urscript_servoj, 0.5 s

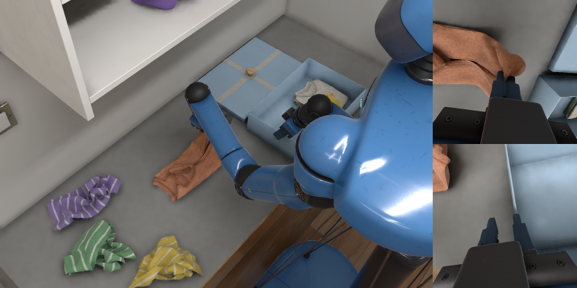R joints -19 -20 140 -9 -94 16, 376 -151 136, 46 0 -89, 0 -100 0, 28. L joints -20 30 77 14 -102 23, 578 -23 108, 0 -26 -97, 0 -97 26, 5. Torso joints 696. Base. Camera -77 750 1333, 39 -48 -79, -77 -64 1
servoj([-0.3246, -0.3544, 2.4481, -0.1504, -1.6327, 0.2805]) # right
rq_move(180) # right
servoj([-0.3488, 0.5299, 1.3408, 0.2510, -1.7730, 0.4071]) # left
rq_move(242) # left
set_torso([0.696])
set_base([0.000, 0.000, 0.0000])

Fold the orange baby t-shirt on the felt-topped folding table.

servoj([-0.2128, 0.4779, 1.4487, 0.3983, -1.8180, 0.3286]) # left
rq_move(255) # left
set_base([0.000, 0.000, 0.0001])
